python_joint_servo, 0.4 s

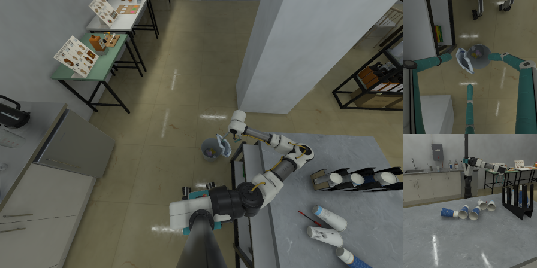R joints 68 68 -75 127 79 -90 10, 459 -305 958, 0 0 -100, 68 73 0, 91, tips 0 -52 199, 45 26 200, -45 26 200. Torso joints 426. Base. Head -9 63. Camera 45 -20 1931, 45 -6 -89, -15 -99 0
arm.servo_j([1.184, 1.194, -1.311, 2.220, 1.386, -1.568, 0.183])
arm.gripper.move(0.091)
arm.move_thumb(0.000, -0.052, 0.199)
arm.move_index(0.045, 0.026, 0.200)
arm.move_middle(-0.045, 0.026, 0.200)
torso.move(0.426)
base.move(0.000, 0.000, 0.000)
head.move(-0.152, 1.100)

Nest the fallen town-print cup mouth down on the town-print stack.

arm.servo_j([1.145, 1.186, -1.271, 2.214, 1.380, -1.583, 0.178])
arm.move_middle(-0.045, 0.026, 0.199)
torso.move(0.467)
head.move(-0.152, 1.098)
